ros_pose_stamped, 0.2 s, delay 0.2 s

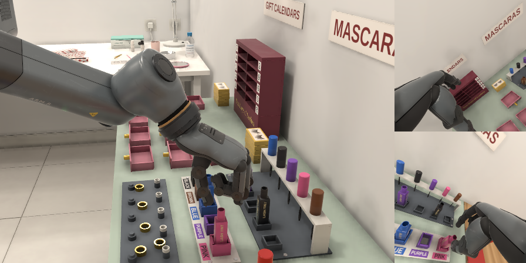R 549 -392 104, 3 0 -100, 96 -29 3, 17, tips 17 23 124, 26 70 125, 6 43 74, -13 40 67. L 543 113 392, 0 0 -100, -100 0 0, 96, tips 17 13 122, 29 -106 123, 6 -107 125, -18 -107 121. Base. Camera 442 -925 448, 11 91 -39, 99 -12 0
right_pose: {position: {x: 0.5488, y: -0.3917, z: 0.1036}, orientation: {x: 0.802, y: 0.597, z: 0.012, w: 0.007}}
right_gripper: {position: 0.0171}
right_thumb: {thumb_x: 0.0170, thumb_y: 0.0229, thumb_z: 0.1236}
right_index: {index_x: 0.0256, index_y: 0.0696, index_z: 0.1253}
right_middle: {middle_x: 0.0056, middle_y: 0.0434, middle_z: 0.0743}
right_ring: {ring_x: -0.0131, ring_y: 0.0403, ring_z: 0.0668}
left_pose: {position: {x: 0.5435, y: 0.1131, z: 0.3919}, orientation: {x: -0.707, y: 0.707, z: 0.000, w: 0.000}}
left_gripper: {position: 0.0960}
left_thumb: {thumb_x: 0.0169, thumb_y: 0.0127, thumb_z: 0.1220}
left_index: {index_x: 0.0291, index_y: -0.1060, index_z: 0.1235}
left_middle: {middle_x: 0.0056, middle_y: -0.1069, middle_z: 0.1246}
left_ring: {ring_x: -0.0180, ring_y: -0.1070, ring_z: 0.1210}
base: {forward: 0.0000, left: 0.0000, turn_left: 0.000}

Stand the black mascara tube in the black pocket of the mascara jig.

right_pose: {position: {x: 0.5828, y: -0.3691, z: 0.1710}, orientation: {x: 0.799, y: 0.601, z: 0.005, w: 0.006}}
right_gripper: {position: 0.0172}
right_thumb: {thumb_x: 0.0171, thumb_y: 0.0229, thumb_z: 0.1236}
right_index: {index_x: 0.0260, index_y: 0.0696, index_z: 0.1252}
right_middle: {middle_x: 0.0056, middle_y: 0.0434, middle_z: 0.0744}
right_ring: {ring_x: -0.0132, ring_y: 0.0403, ring_z: 0.0669}
left_pose: {position: {x: 0.5435, y: 0.1133, z: 0.3921}, orientation: {x: -0.707, y: 0.707, z: 0.000, w: 0.000}}
base: {forward: -0.0002, left: 0.0000, turn_left: 0.000}
